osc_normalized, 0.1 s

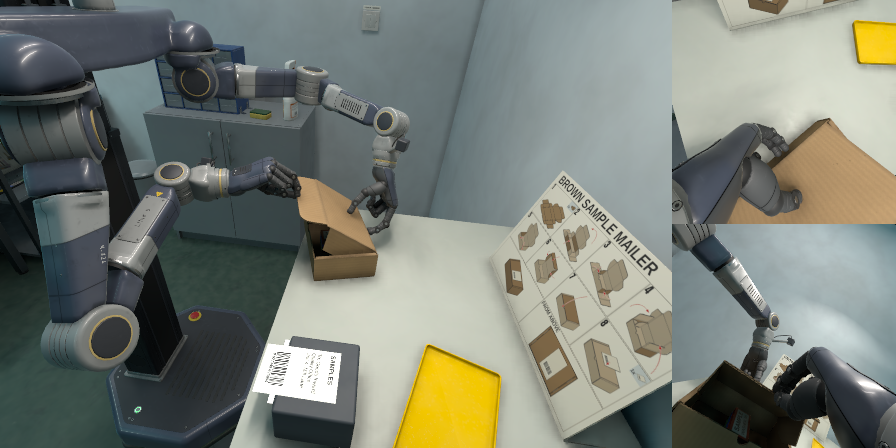R 374 9 962, 75 25 -61, 58 18 79, 0, tips 15 42 124, 23 51 126, 7 51 125, -10 40 63, -21 39 57. L 533 55 882, -62 -43 -65, -74 5 67, 57, tips 15 -11 124, 23 -83 125, 6 -83 125, -10 -40 66, -22 -39 59. Base. Camera 527 -619 1319, -7 82 -56, 99 13 6

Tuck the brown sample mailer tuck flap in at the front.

[0.011, 0.002, -0.011, 0.000, 0.000, 0.000, 1.00, 0.000, 0.000, 0.000, 0.000, 0.000, 0.000, 0.000, 0.000, 0.000, 0.000, 0.000, 0.000, 0.000, 0.000, 0.000, -0.016, 0.004, 0.005, -0.009, 0.039, 0.000, -0.18, 0.000, 0.000, 0.000, 0.000, 0.000, 0.000, 0.000, 0.000, 0.000, 0.000, 0.000, 0.000, 0.000, 0.000, 0.000, 0.000, 0.000, 0.000]
